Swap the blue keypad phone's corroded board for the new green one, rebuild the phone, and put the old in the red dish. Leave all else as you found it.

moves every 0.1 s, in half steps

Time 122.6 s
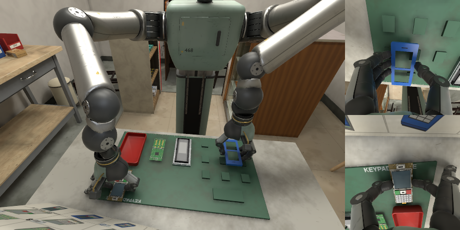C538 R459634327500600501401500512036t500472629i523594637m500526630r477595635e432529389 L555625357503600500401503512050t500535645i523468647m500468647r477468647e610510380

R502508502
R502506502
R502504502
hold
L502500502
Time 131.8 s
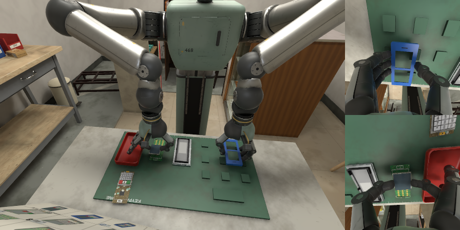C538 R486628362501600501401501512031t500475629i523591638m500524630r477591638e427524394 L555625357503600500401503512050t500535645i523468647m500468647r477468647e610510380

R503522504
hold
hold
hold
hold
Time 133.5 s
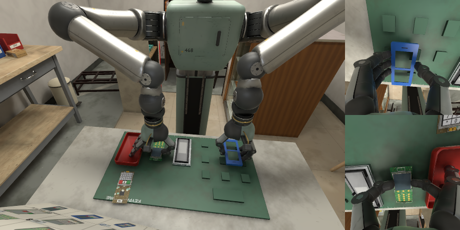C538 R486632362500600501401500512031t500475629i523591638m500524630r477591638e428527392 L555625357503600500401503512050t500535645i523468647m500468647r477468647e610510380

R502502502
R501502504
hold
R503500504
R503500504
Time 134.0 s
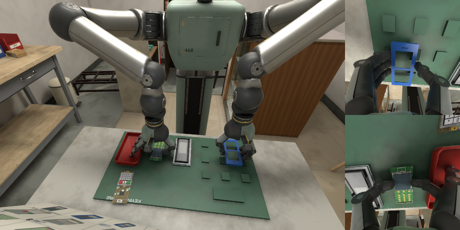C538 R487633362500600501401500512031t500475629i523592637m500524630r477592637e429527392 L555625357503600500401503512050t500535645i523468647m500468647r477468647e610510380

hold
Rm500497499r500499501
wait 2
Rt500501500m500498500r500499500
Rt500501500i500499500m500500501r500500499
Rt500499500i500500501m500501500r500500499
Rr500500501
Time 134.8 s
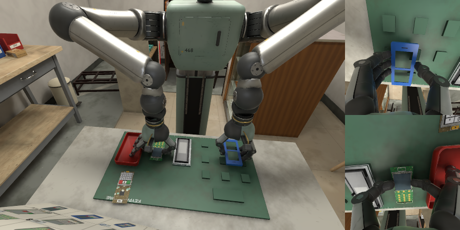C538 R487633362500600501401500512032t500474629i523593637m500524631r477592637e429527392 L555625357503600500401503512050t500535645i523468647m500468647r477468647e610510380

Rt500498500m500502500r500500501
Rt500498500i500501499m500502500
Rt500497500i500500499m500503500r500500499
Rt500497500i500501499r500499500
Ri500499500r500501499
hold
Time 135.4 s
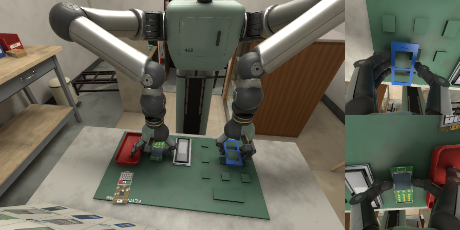C538 R487633363500600502401500512039t500471629i523593637m500527631r477591638e429527392 L555625357503600500401503512050t500535645i523468647m500468647r477468647e610510380

R502498502
R502494502r500502498
R500484502
R500468502r500502497
R493460493498500500500t500502500i500510492m500498499r500513489
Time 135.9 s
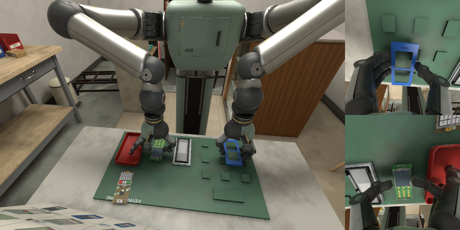C538 R487628362500600501401500512040t500470629i523592637m500528631r477589640e428525393 L555625357503600500401503512050t500535645i523468647m500468647r477468647e610510380

R479468477494498501500t500503500i500507496m500496499r500511491
R459480456488496500500t500501500i500509494m500499500r500512490
R440490436482494502500t500502500i500501500m500497500r500506495
R429496424478494501500t500500501i500502498m500501500r500509492
R428498422476494501500t500500501m500501500r500507494
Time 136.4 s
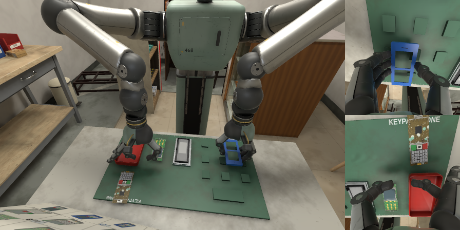C538 R472625346500599487400501507035t500472629i523600631m500525630r477600632e422524398 L555625357503600500401503512050t500535645i523468647m500468647r477468647e610510380

R434500431478496501500t500499500r500504496e475506519
R450504447482496502500t500500499i500504497r500502498
R468510466488496502500
R486520484i500502498
R497528496
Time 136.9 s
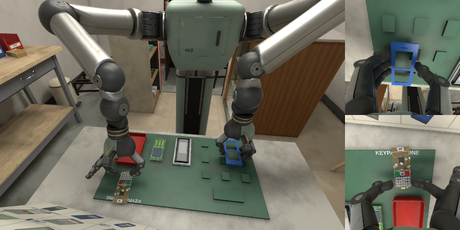C538 R462628335499597476400500504036t500472629i523603629m500526630r477603629e417526402 L555625357503600500401503512050t500535645i523468647m500468647r477468647e610510380

R502532502
R502522502
R502510502 Li500505499m500505499r500505499
hold
hold
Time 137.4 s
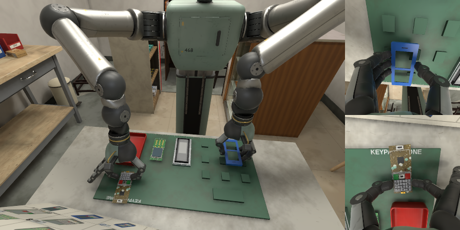C538 R462633335499597476400500504036t500472628i523602629m500526630r477603629e417529400 L555625357503600500401503512049t500536645i523468647m500469647r477469647e610510380

hold
hold
hold
R502496502
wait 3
R504504503
R504508503
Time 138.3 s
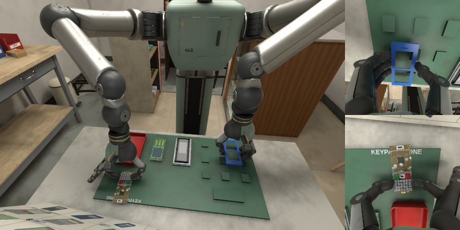C538 R463633335499597476400500504036t500472628i523602629m500526630r477603629e417529400 L555625357503600500401503512049t500536645i523469647m500469647r477469647e610510380

R502508502500502500500
R502506502
R502504502
R502502502
Rm500500501
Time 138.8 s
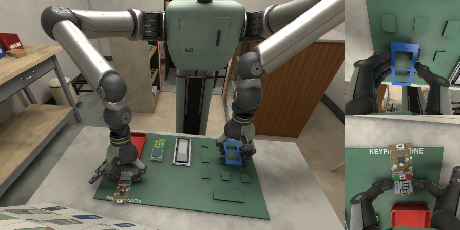C538 R463635335499597476400500505036t500472628i523602629m500526630r477603629e418530400 L555625357503600500401503512049t500536645i523469647m500469647r477469647e610510380

hold
hold
R502498502m500500502
R502494502
R500498502m500501502
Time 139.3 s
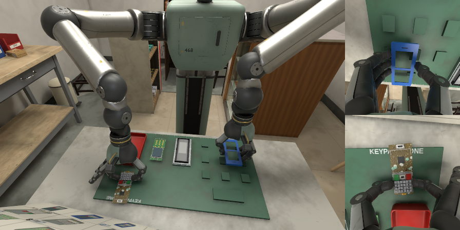C538 R463634335499597476400500505036t500472628i523602629m500526631r477603629e418529400 L555625357503600500401503512049t500536645i523469647m500469647r477469647e610510380

R500502502
R500502502m500501500
R500502502
hold
Rm500501500
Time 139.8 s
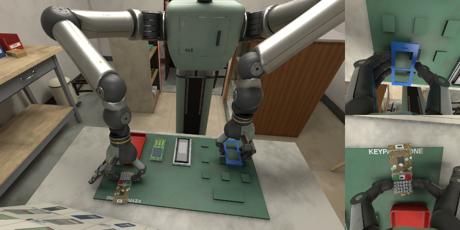C538 R463635335499597476400500505036t500472628i523602629m500526630r477603629e418530400 L555625357503600500401503512049t500536645i523469647m500469647r477469647e610510380

hold
Rm500501501
R502500502
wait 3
Rm500500501
Rt500502500i500497503m500497500r500497503
Ri500494505r500494505
Rr500494505
hold
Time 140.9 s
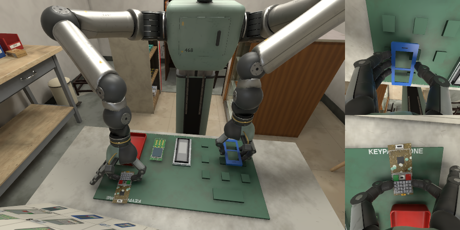C538 R463635335499597476400500505035t500473629i523598633m500525630r477598633e418530400 L555625357503600500401503512049t500536645i523469647m500469647r477469647e610510380

Ri500496503r500495503
Ri500495503r500495504
R502500502r500495504
R502498502
R502496502r500497502
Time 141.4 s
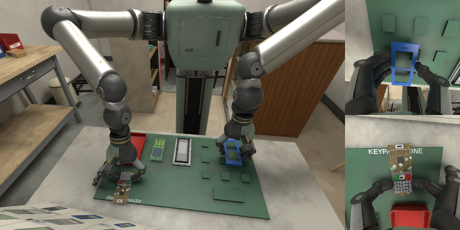C538 R462635335499597476400500505034t500473629i523592637m500525631r477596635e418530400 L555625357503600500401503512049t500536645i523469647m500469647r477469647e610510380

R502494502i500501500r500499501
R502492502i500502499r500499501
R502490502
Rr500502498
Ri500501499
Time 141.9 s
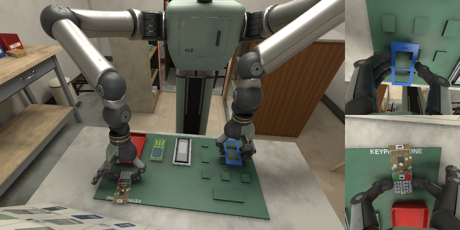C538 R463633335499597476400500505034t500473629i523593636m500525631r477595635e417529400 L555625357503600500401503512049t500536645i523469647m500469647r477469647e610510380

hold
Rr500499501
R502496502
R502484502
R502468502r500501499
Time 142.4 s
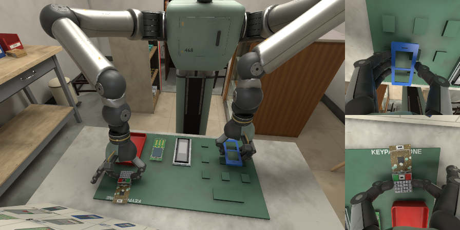C538 R463631335499597476400501505034t500473629i523594636m500525631r477595635e417529401 L555625357503600500401503512049t500536645i523469647m500469647r477469647e610510380

R505460509
R512462518
R525474538500502500500r500499500
R541488560502504500500e504486501
R551496575502504500500e511488495
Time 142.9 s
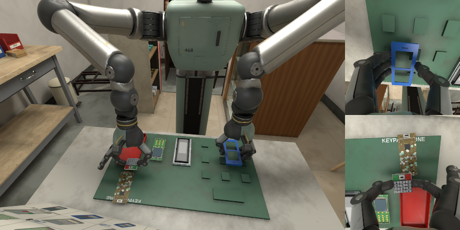C538 R469625345499597476400501507034t500473629i523594636m500525631r477595635e416524403 L555625357503600500401503512049t500536645i523469647m500469647r477469647e610510380

R558498582502504500500e515490490
R559500586504504501500
R557498586504506501500
R554500580
R549500571502504498500
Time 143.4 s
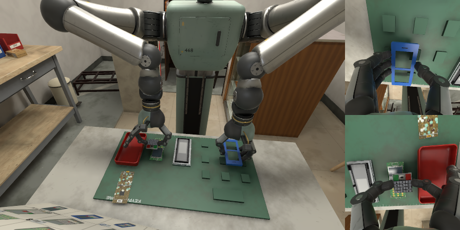C538 R484625367498598478401500511034t500473629i523594636m500525631r477595635e421522399 L555625357503600500401503512049t500536645i523469647m500469647r477469647e610510380

R537508555
R520516531502502500500
R510524513
R503526506
R501520504
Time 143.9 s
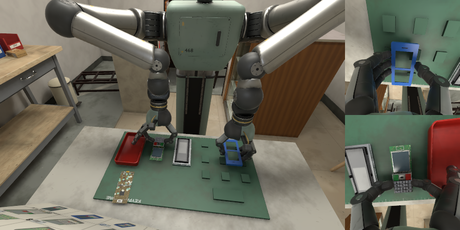C538 R488630373498598479401500513034t500473629i523594636m500525631r477595635e426525395 L555625357503600500401503512049t500536645i523469647m500469647r477469647e610510380

hold
R500500502
hold
hold
R500502502e504496499
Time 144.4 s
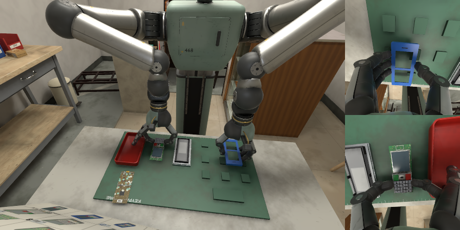C538 R488631373498598479401500512034t500473629i523594636m500525631r477595635e426525394 L555625357503600500401503512049t500536645i523469647m500469647r477469647e610510380

R500504502
R502504500
R502504502
R500504502
R500504502
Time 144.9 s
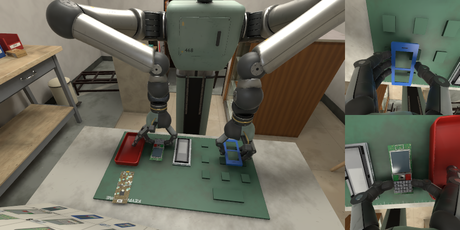C538 R488632373497598479401500512034t500473629i523594636m500525631r477596634e427525394 L555625357503600500401503512049t500536645i523469647m500469647r477469647e610510380

hold
R501502504
hold
R501502504
hold
R501500504
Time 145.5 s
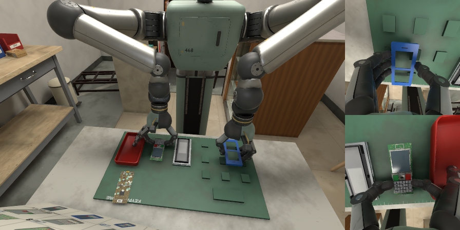C538 R488633373497598479401499512034t500473629i523594636m500525631r477597633e427526393 L555625357503600500401503512049t500536645i523469647m500469647r477469647e610510380

hold
hold
Rm500498499
Rt500501500m500499500r500499501
Rt500499500m500501500r500499500
Rr500499500
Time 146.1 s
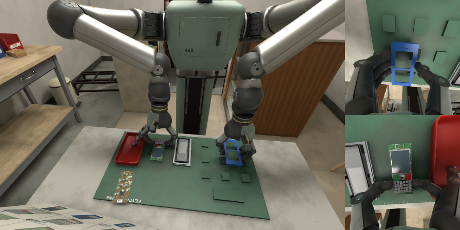C538 R488633373497598479401500512035t500473629i523594636m500525631r477597633e427526393 L555625357503600500401503512049t500536645i523469647m500469647r477469647e610510380

Rr500499500
Rt500498500m500502500r500499501
Rt500498500m500502500
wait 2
R500498502
R500494502
R502482502
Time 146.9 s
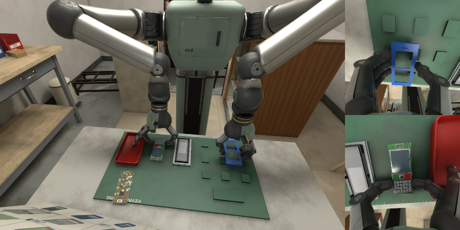C538 R488632373497598479401500512039t500471629i523594636m500527631r477597633e427525394 L555625357503600500401503512049t500536645i523469647m500469647r477469647e610510380

R502468502t500502500i500508494m500499500r500505497
R493464493502500498500t500506500m500496500r500506496
R481470479504498499500t500509500m500492500
R465482459508496499500t500511500m500490500
R450490439512496500500t500499500m500499500
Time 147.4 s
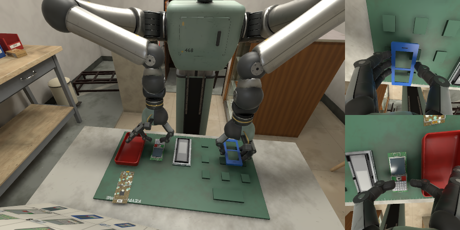C538 R484625368499598483401501511025t500478629i523602630m500521631r477602629e422522399 L555625357503600500401503512049t500536645i523469647m500469647r477469647e610510380

R441496430516496500500t500499499i500497502m500498498r500498502
R437498425516494498500t500497500i500501499m500498500r500500499
R437498427516494498500t500502500m500495500e504498497
R442496434514494500500t500505500m500496501
R457500446510496501500t500506500m500497500
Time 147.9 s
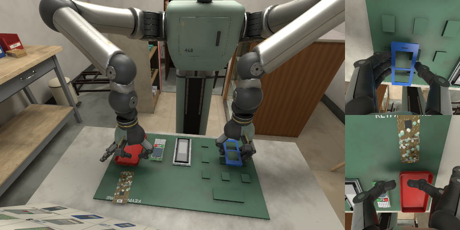C538 R467625349501600498400501506020t500479629i523602629m500516630r477599632e420523400 L555625357503600500401503512049t500536645i523469647m500469647r477469647e610510380

R470510464506498501500m500498500
R484518482504498501500t500499500
R495522493t500500499i500496503m500497499r500502498
R500526502t500501500i500501500m500499500r500504496
R502526502t500501500i500501500m500499500r500504496
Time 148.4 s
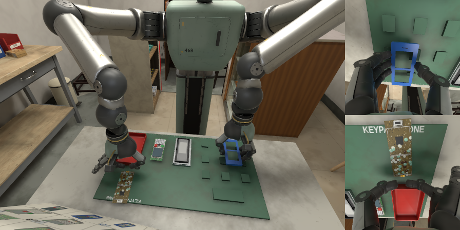C538 R463630344501600502400501504014t500482629i523600631m500514630r477598634e423526396 L555625357503600500401503512049t500536645i523469647m500469647r477469647e610510380

R502518502i500502498m500501500
Rt500501500r500504496
R502500502t500502500i500500499
Ri500504496
Ri500504496
R500500502
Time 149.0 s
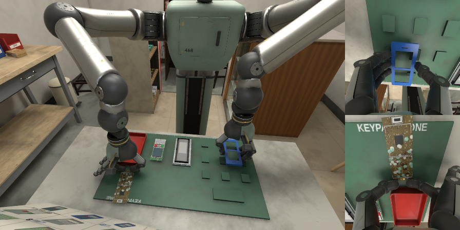C538 R463633344501600502400501505013t500484629i523600632m500514630r477597634e423527396 L555625357503600500401503512049t500536645i523469647m500469647r477469647e610510380

R498504502498500500500r500504496
R498506502
R500506502
Ri500504496
R502500502r500504497
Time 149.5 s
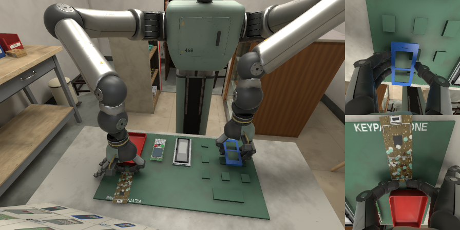C538 R463634343501600501400501504013t500484629i523599633m500514630r477597634e423528396 L555625357503600500401503512049t500536645i523469647m500469647r477469647e610510380

hold
Ri500504496
Rr500504496
Rt500499501
R500496502i500504496r500504497
R500498502r500502498
R502502502r500503497
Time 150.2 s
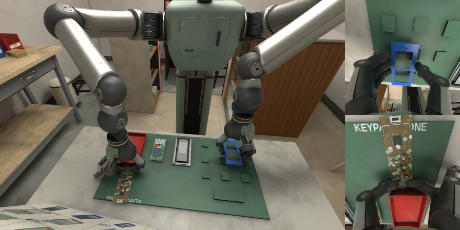C538 R462634344501600501400501505013t500484629i523598633m500514630r477601631e423528396 L555625357503600500401503512049t500536645i523469647m500469647r477469647e610510380

Ri500504496
hold
hold
hold
R500496502i500504496
R500494502
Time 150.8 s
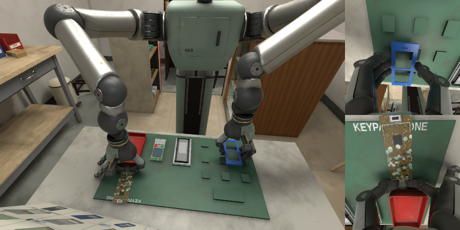C538 R462635344501600501400501505013t500484629i523598633m500514630r477602629e423528396 L555625357503600500401503512049t500536645i523469647m500469647r477469647e610510380

hold
R502500502
Ri500504496
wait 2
Rt500504500i500505495m500497501
Rt500505500m500496501
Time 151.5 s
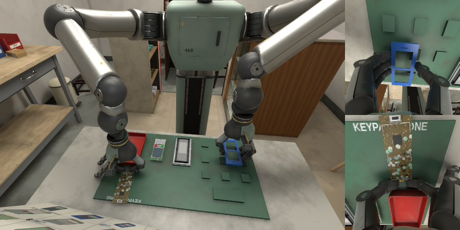C538 R462635344501600501400501505012t500484629i523597634m500514630r477602629e423528396 L555625357503600500401503512049t500536645i523469647m500469647r477469647e610510380

Rm500495500
Rt500504500m500495500
Rt500501500m500497500
Rt500501498i500504497m500496497r500498502
Ri500501499r500495504
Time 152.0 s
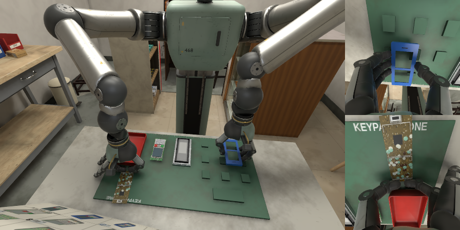C538 R462635344501600501400501505006t500487629i523599632m500511631r477602630e423528396 L555625357503600500401503512049t500536645i523469647m500469647r477469647e610510380

Rt500503498i500499500m500495497r500494505
Ri500498502r500494505
Rt500503499i500495504m500496498r500494504
Ri500494504r500495504
Rt500501499i500498502m500498499r500499501
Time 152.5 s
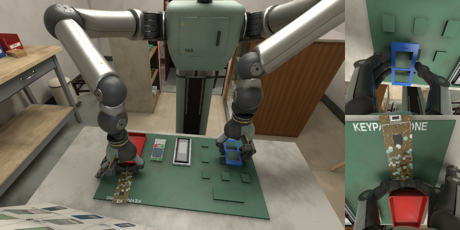C538 R462635344501600501400501505006t500487629i523593637m500511631r477593637e423528396 L555625357503600500401503512049t500536645i523469647m500469647r477469647e610510380

Rt500500499i500504497m500499500r500503498
Rt500499500m500501500
Rt500499500r500503498
Rt500498500i500504497m500502500
Rt500497500m500503500r500503497
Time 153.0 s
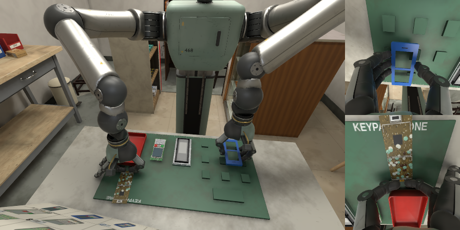C538 R462635344501600501400501505008t500486629i523598633m500512631r477598634e423528396 L555625357503600500401503512049t500536645i523469647m500469647r477469647e610510380

Rr500504497
Ri500503497
Rr500503498
Ri500502498r500504496
R502496502
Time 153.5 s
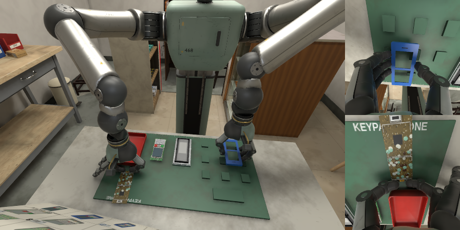C538 R462635344501600501400501505012t500484629i523602630m500514631r477600631e423528396 L555625357503600500401503512049t500536645i523469647m500469647r477469647e610510380

R502492502
R502490502
R502492502r500501499
R502494500
R502494500
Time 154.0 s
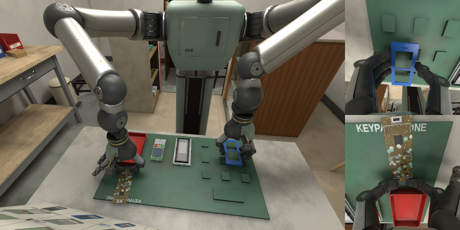C538 R463633343501600501400501505012t500484629i523602630m500514631r477602629e423528396 L555625357503600500401503512049t500536645i523469647m500469647r477469647e610510380

hold
hold
hold
R502502502
R500506502500498500500
R500506502
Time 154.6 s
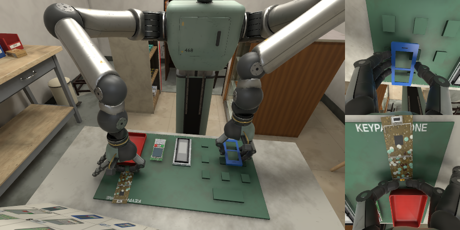C538 R463634343501600501400501504012t500484629i523602630m500514631r477602629e423528396 L555625357503600500401503512049t500536645i523469647m500469647r477469647e610510380

R500504502
hold
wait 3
R499500504
hold
R502500502
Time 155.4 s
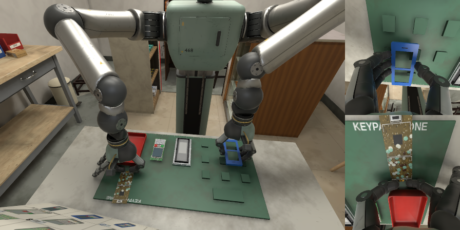C538 R462635344501600501400501504012t500484629i523602630m500514631r477602629e423528396 L555625357503600500401503512049t500536645i523469647m500469647r477469647e610510380

hold
R502498502
hold
R502496502
R502492502
hold
R502498502
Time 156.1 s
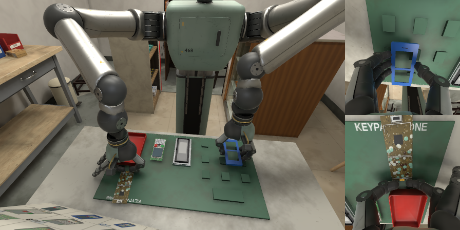C538 R462634344501600501400501504012t500484629i523602630m500514631r477602629e423528396 L555625357503600500401503512049t500536645i523469647m500469647r477469647e610510380

R502502502
hold
hold
hold
Rt500503500m500496500
Rt500505500m500494500
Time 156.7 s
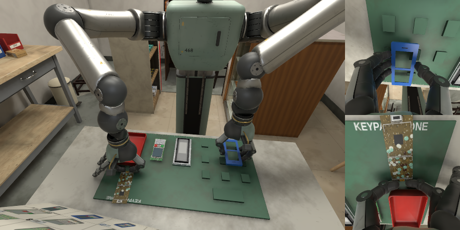C538 R463635344501600501400501504010t500485629i523602630m500512631r477602629e423528396 L555625357503600500401503512049t500536645i523469647m500469647r477469647e610510380

hold
Rt500504500m500494499
Rt500499500m500499499
Rt500501498i500498502m500496497r500498502
Ri500495505r500496503
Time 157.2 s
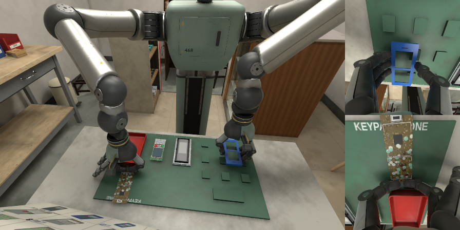C538 R463634344501600501400501504005t500487629i523601630m500509631r477602630e423528396 L555625357503600500401503512049t500536645i523469647m500469647r477469647e610510380

Rt500502499i500494505m500496498r500495504
Ri500496503r500495504
hold
Ri500502499r500496503
R500496502r500496503
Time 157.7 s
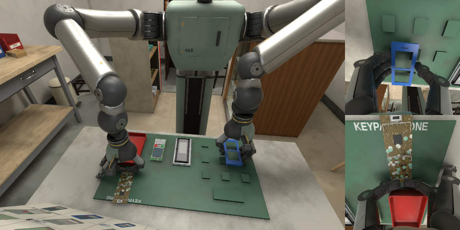C538 R463634344501600501400501504005t500487629i523594636m500509631r477595635e423528396 L555625357503600500401503512049t500536645i523469647m500469647r477469647e610510380

R500492502r500496503
R502482502r500497503
R502466502i500499500r500497502
R509460511i500499501r500498501
R518468529500502500500i500498502
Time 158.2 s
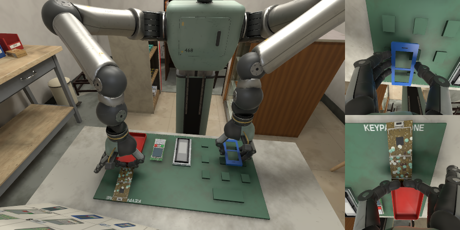C538 R464628345501600501400501504004t500487629i523595635m500509631r477590638e422525398 L555625357503600500401503512049t500536645i523469647m500469647r477469647e610510380

R534480549500504500500i500497502
R549490571502504500500i500500499m500496498
R561496587502504500500i500501499e500494502
R565500591500504500500i500498501e506496497
R563500589500506500500e509498493
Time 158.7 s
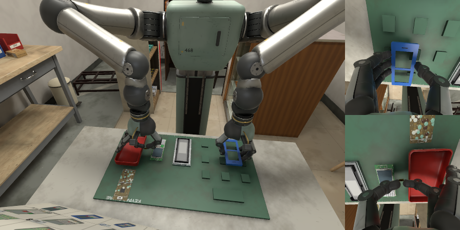C538 R478626365500600501400500508004t500487629i523593637m500508631r477591638e420523400 L555625357503600500401503512049t500536645i523469647m500469647r477469647e610510380

R563498589e516500488
R554500578502504500500e518498484
R542506562502504500500
R529514538
R514524518
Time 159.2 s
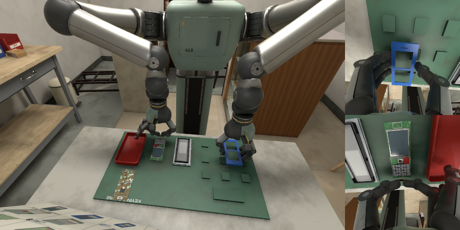C538 R489628381500600501401500511004t500487629i523591638m500508631r477591638e425524396 L555625357503600500401503512049t500536645i523469647m500469647r477469647e610510380

R503522508
hold
R500500502
hold
hold
hold
